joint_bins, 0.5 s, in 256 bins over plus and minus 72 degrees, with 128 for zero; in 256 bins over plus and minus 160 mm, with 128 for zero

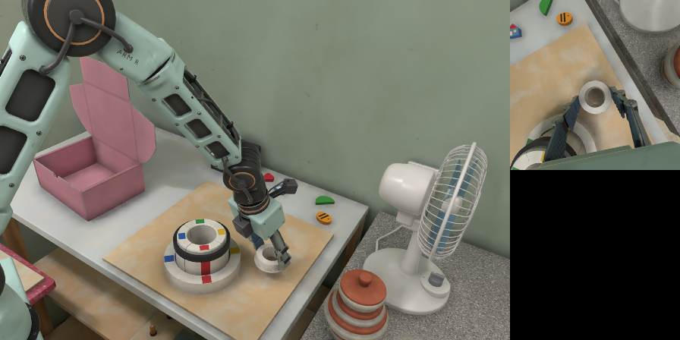R joints -4 30 -12 116 34 18 -43, 558 -33 68, 34 4 -94, 11 -99 0, 67. Torso joints 400. Camera 98 -525 711, 53 65 -54, 79 -61 5

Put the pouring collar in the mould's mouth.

109 102 115 139 108 142 145 75 128
